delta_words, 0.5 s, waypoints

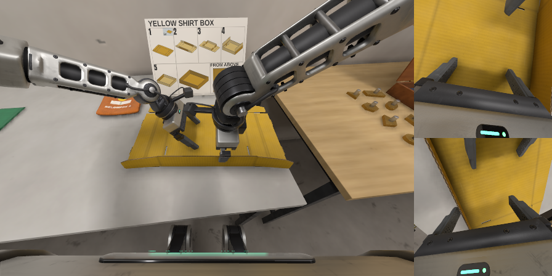R 45 330 256, 0 96 27, 1 -27 96, 110. L -41 382 329, 59 81 0, -1 0 -100, 110. Base. Head 0 52. Camera 400, 0 78 62, 100 0 0

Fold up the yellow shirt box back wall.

R up 1 near 14 tipnear 3 L left 1 down 15 near 4 cw 1 tipleft 1 open 1 B500500500 E500500
